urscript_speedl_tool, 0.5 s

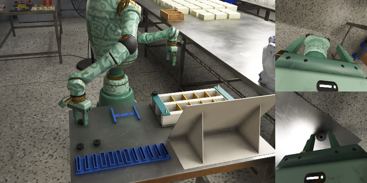R -269 729 1055, 0 100 0, -85 0 52, 44. L 245 708 1802, 0 100 0, 24 0 -97, 110. Base. Camera 1545, 0 47 88, 100 -1 0

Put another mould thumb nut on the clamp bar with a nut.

speedl(in_tool([-0.001, 0.001, -0.014, 0.00, -0.01, 0.00]), a=5) # right
rq_move(254) # right
speedl(in_tool([0.000, 0.000, 0.000, 0.00, 0.00, 0.00]), a=5) # left
rq_move(0) # left
set_base([0.000, 0.000, 0.000])
